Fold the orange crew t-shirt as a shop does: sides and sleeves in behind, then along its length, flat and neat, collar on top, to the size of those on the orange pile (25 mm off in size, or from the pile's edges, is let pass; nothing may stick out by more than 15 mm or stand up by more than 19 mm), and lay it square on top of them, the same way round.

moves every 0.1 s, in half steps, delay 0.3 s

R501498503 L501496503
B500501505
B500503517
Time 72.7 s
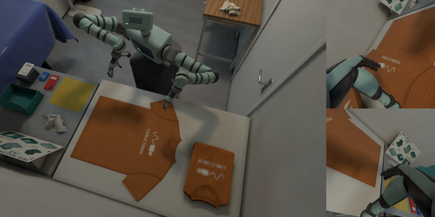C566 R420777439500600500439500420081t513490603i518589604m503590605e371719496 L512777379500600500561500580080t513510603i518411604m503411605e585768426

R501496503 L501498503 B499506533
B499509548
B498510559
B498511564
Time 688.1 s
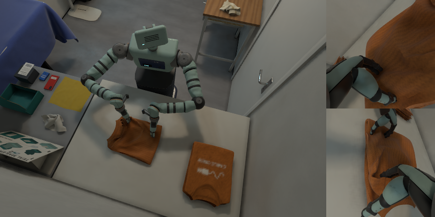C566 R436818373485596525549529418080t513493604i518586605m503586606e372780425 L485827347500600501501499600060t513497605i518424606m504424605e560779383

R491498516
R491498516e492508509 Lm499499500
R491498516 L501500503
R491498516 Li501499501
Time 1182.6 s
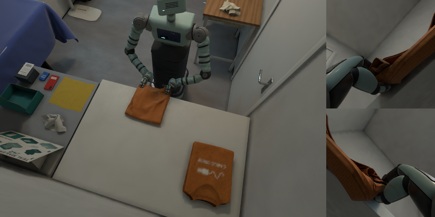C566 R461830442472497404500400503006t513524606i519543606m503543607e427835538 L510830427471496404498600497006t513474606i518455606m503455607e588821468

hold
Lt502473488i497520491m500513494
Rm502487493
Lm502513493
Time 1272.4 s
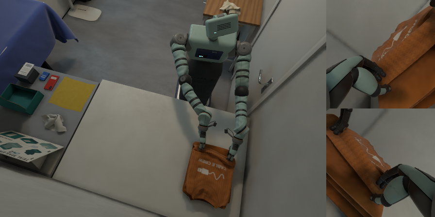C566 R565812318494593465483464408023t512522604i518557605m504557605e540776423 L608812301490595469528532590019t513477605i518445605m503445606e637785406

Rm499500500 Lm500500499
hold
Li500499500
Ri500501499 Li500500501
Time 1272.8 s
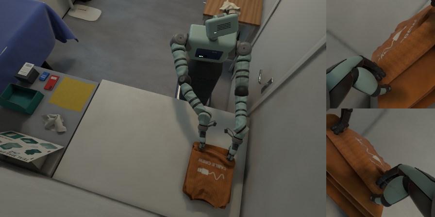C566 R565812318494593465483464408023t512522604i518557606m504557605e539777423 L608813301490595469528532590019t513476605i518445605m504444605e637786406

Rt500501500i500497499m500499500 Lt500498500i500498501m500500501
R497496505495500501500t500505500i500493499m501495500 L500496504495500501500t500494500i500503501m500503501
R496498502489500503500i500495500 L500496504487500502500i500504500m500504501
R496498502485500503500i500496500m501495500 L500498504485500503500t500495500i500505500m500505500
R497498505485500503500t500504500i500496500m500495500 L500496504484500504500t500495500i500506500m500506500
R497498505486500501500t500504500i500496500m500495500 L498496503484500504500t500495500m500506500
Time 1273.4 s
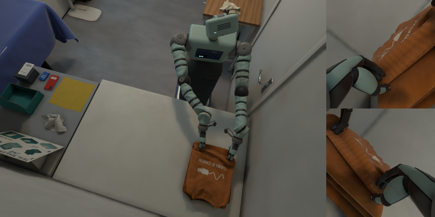C566 R565812318493592462484461409017t512524604i518553605m503555605e538778423 L608812301490594466528535589015t513473605i517445606m504446605e638787407

R496498502486500501500t500504500i500495500m500495500 L499496502485500505500t500495500i500506500m500505500
R496498502487500502500t500504500i500495500m500494500 L501498503488500505500t500495500i500506500m500506500
R498498503492500502500t500505500i500495500m500494500 L500496504489500503500t500495500i500506500m500506500
R500498504495500501500t500505500i500495500m500494499 Lt500494500i500506499m500506500
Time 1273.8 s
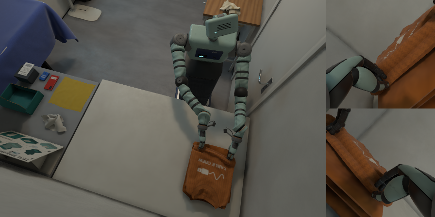C566 R564812317491588453484452413009t512528604i518549605m504550606e535782424 L608812300487589457526545585004t513468605i517451606m504452606e640794409

Rt500507499i500494499m500493499 Lt500494499i500507498m500506499
R497496505t500508499i500493498m500493499 Lt500492497m500503498
Rt501509497i499495498m500496498 Lt501483494i499512495m500506497
R498498503t501517494i499491496m501494496 Lt503476490i498516493m501508496
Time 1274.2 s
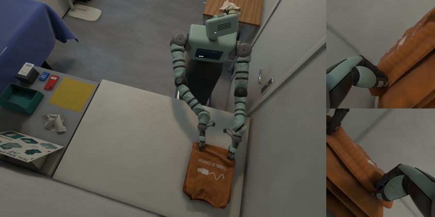C566 R564812317490584447485446417003t513530605i518545606m503545606e534784424 L608812300485586450525552582000t513464606i518456606m504459606e641797411

Rt502524490i498487494m501491494
Rt502524490i498486494 Lt503478491
hold
hold
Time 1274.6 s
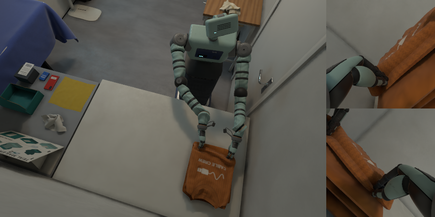C566 R564812317490584447485446417000t513531605i518542605m504544606e533784424 L608812300485586450525552582000t512461605i518458605m505460606e641797411

hold
Rm500491496
hold
L499496502
hold
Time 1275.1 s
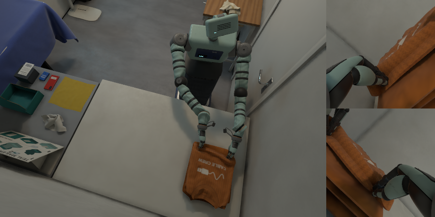C566 R564812317490584447485446417000t513532605i518540605m504543606e534784424 L608812300485586450525552582000t513462605i518458605m506462605e641797411

hold
R497494505
R499490506
R499488509
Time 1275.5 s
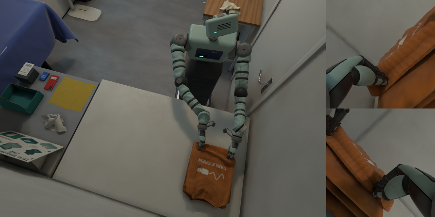C566 R564812317490584447485446417000t512532605i518540605m502542606e534784424 L608812300485586450525552582000t513462605i518458605m506462605e641797410

R498488511
R500492512
R500494512t503523491
hold
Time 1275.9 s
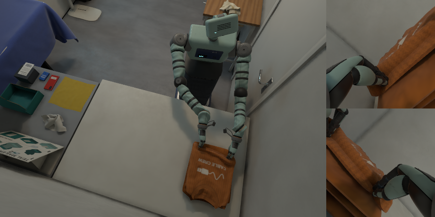C566 R564811318490584447485446417000t512532605i518540605m502541606e533784424 L608812300485586450525552582000t513462605i518458605m506462605e641797410

R499496506
Rt502523490i498487494m502493496
hold
hold
Rm500492496
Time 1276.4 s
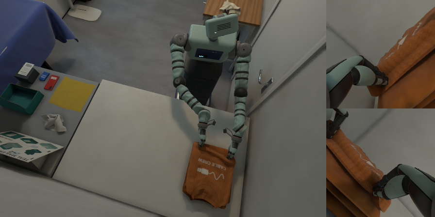C566 R565810319490584447485446417000t513533605i518540605m502541605e531785425 L608812300485586450525552582000t513462605i518458605m506462605e641797410

hold
R499496502
hold
hold
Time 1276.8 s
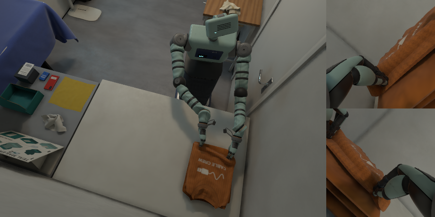C566 R565810319490584447485446417000t512533605i517541605m504541606e531785425 L608812300485586450525552582000t513462605i518458605m506462605e641797410

hold
L498492503497502501500
L498488503
L500488504499500502500
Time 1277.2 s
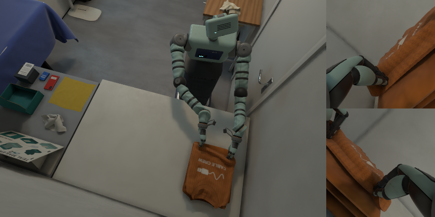C566 R565810319490584447485446417000t511533605i517541605m503541606e531785425 L608812300485586450525552582000t513462605i518458605m506462605e641797410

L500488504
L500490504
L500494504498500499500
hold
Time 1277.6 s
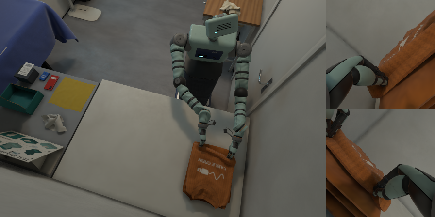C566 R565810318490584447485446417000t511533605i517541605m503541606e531785425 L608811300484585450525553581000t513462605i518458605m506462605e641797410

hold
L499492506496500502500t502478491
L499488509494500503500t501487495i498508497m498500498
L500488507492500502500t500504499i499495500m498490500
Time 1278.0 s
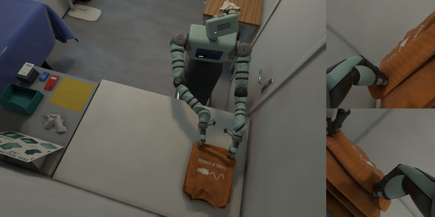C566 R565810318490584447485446417000t511533605i517541605m503541606e531785425 L608810300484585449525553581000t513462605i518458605m506462605e641797410

L500490507492500502500t500517500i500487501m498482501
L501490510492500502500i501485500m499486501
L505494512489500503500t500513500i500486500m499488500
L506498513486500504500i500493499
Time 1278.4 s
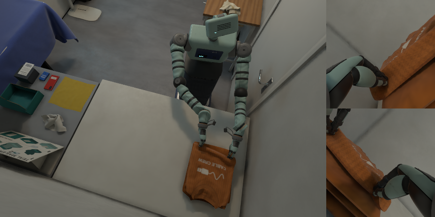C566 R565810318490584447485446417000t511533605i517541605m503541606e531785425 L608809300483582446524557579000t512463605i518457606m505459605e642799411

L507498511486500504500
L506500510489500503500m500499500
L504504509491500504500
L502504508489500503500
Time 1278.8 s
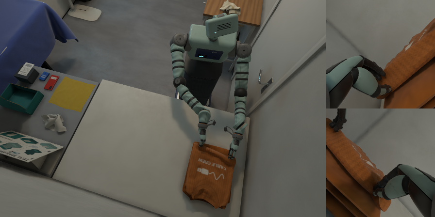C566 R565810318490584447485446417000t511533605i517541605m503541606e531785425 L609808301481577439523564574022t513478605i518442606m503443605e644804414

L502504508489500503500
hold
hold
hold
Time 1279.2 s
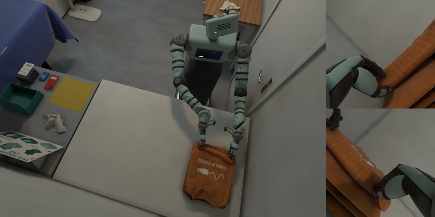C566 R565810318490584447485446417000t511533605i517541605m503541606e531785425 L611809303479571432521571568024t512479605i518443605m503442605e646808417

L499496506504500498500
L499496509508500498500
L499496509511500497500
L499496509509500496500
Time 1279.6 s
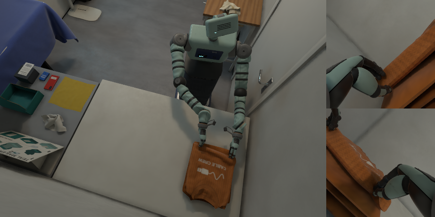C566 R565810318490584447485446417000t511533605i517541605m503541606e531785425 L611810303479570432521571567024t512479605i518443605m503442605e646809418

L499496509509500496500
L499496509511500497500
L499496509511500497500
L500496507512500495500
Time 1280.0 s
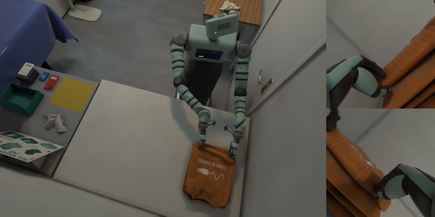C566 R565810318490584447485446417000t511533605i517541605m503541606e531785425 L611810304481575437522566572024t512479605i518442605m503442605e646809417

L500496507512500495500
L500496507512500495500
L500496507514500496500
L500498507513500498500
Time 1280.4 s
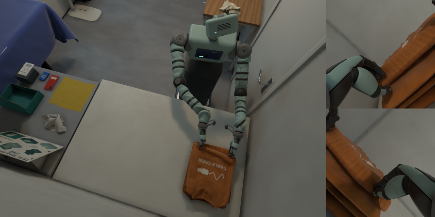C566 R565810318490584447485446417000t511533605i517541605m503541606e531785425 L611810306483581444524559577024t512479605i518442605m503442605e646807416

L499498506511500497500
L498498503509500496500
L499498502509500496500
L497498501508500498500
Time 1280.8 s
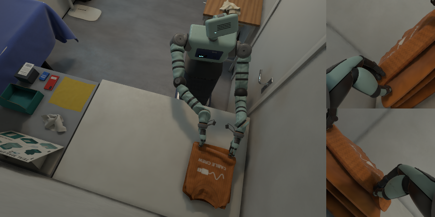C566 R565810318490584447485446417000t511533605i517541605m503541606e531785425 L612811307484586451525551582024t512479605i518442605m503442605e645805415

L497496498
L497494494
L497496494
L495496493
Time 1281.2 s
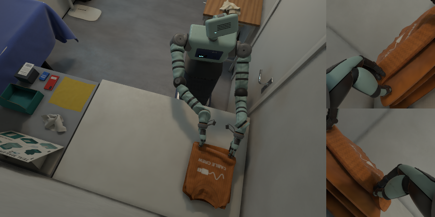C566 R565810318490584447485446417000t511533605i517541605m503541606e531785425 L611812307486589457526545585024t512479605i518442605m503442605e644802413

L495494493
L497494494
L497496494
L496496495
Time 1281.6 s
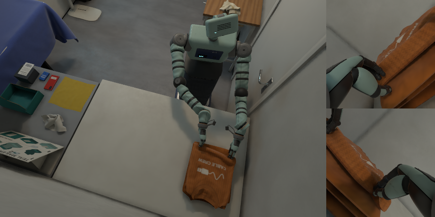C566 R565810318490584447485446417000t511533605i517541605m503541606e531785425 L611812304486590458526545586024t512479605i518442605m503442605e643800412

L496496495
L496494495
L496494495
L498496496
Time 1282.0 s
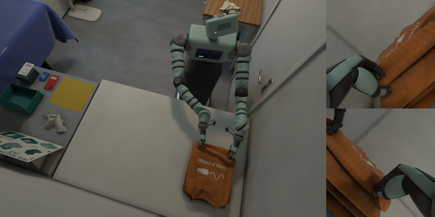C566 R565810318490584447485446417000t511533605i517541605m503541606e531785425 L610812302486590458526545586024t512479605i518443605m503442605e642797410

L498496496
L496496495
hold
hold
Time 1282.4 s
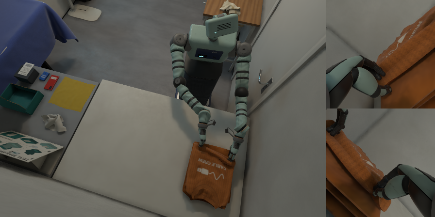C566 R565810318490584447485446417000t511533605i517541605m503541606e531785425 L609811300486589457526545585023t512479605i518443605m503442605e641794409

hold
hold
L499496502498500499500
L497496498496500500500
L497496498495498501500
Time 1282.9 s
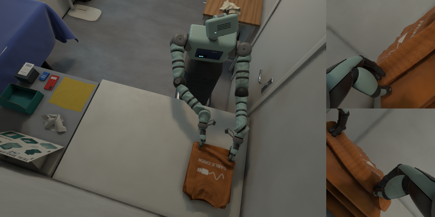C566 R565810318490584447485446417000t511533605i517541605m503541606e531785425 L609811299486589457526545586023t512479605i518443605m503442605e640792408

L497496498495498501500
L497496498496500500500
L498496499496500500500
hold
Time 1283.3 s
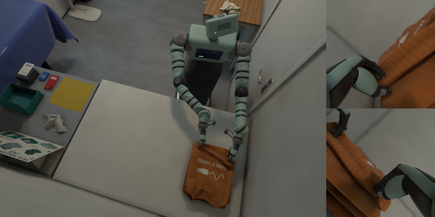C566 R565810318490584447485446417000t511533605i517541605m503541606e531785425 L609811298486588455526547585023t512479605i518443605m503442605e640791408

L500496504
L500496504
hold
Lm501499501
